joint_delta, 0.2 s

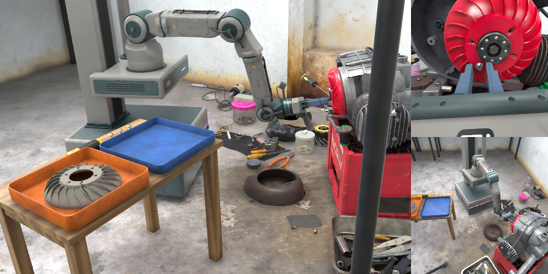R joints 10 83 10 88 -18 -88 -20, 758 11 368, 98 13 17, 9 -97 22, 21. Torso joints 104. Base. Camera 745 -1589 952, -25 87 -42, 97 25 -6

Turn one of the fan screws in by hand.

R427492411502575483257500 B500500500
